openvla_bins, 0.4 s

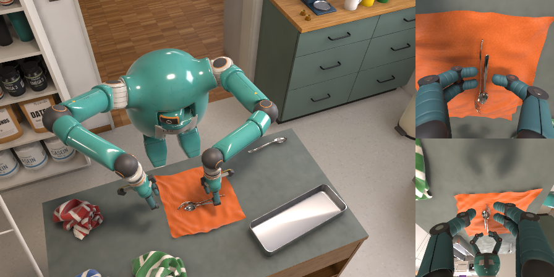R -186 213 1290, 25 56 79, -32 -72 62, 30, tips 0 -24 146, 12 23 147, -12 23 146. L 17 219 1397, 1 65 76, 33 71 -62, 22, tips 0 20 129, 12 -19 131, -12 -19 131. Base. Camera 2101, -1 -66 -76

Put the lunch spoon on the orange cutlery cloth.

128 128 128 128 128 128 62 128 128 128 128 128 128 128 128 128 140 109 124 128 125 124 44 128 128 128 128 128 128 128 128 128 128 128 128
